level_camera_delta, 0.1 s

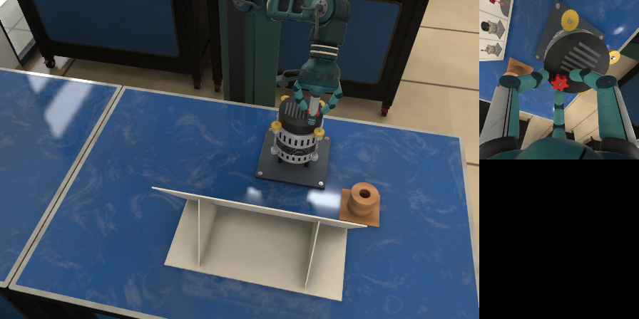R 173 770 771, 0 100 0, 24 0 97, 40, tips 0 -28 152, 25 14 152, -24 14 152. Base. Camera 981, -1 78 63, 100 1 0

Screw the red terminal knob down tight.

R500487500500500500509t500494500i505503500m494503500 B500500500
